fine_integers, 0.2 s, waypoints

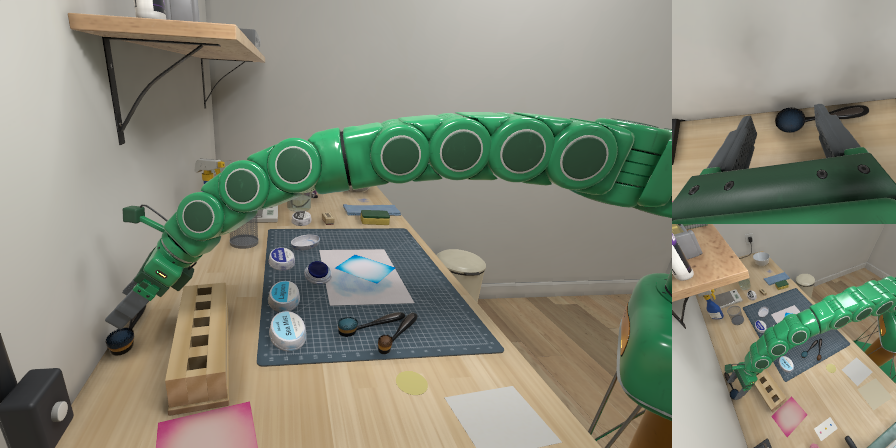R 854 628 91, 45 51 -73, 75 -66 0, 72. Camera 266 851 460, 55 -75 -36, -79 -61 5
85427,62840,9115,-24330,-10958,-9574,7222

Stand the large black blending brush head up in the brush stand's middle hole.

85842,63125,8075,-24341,-10931,-9567,7222
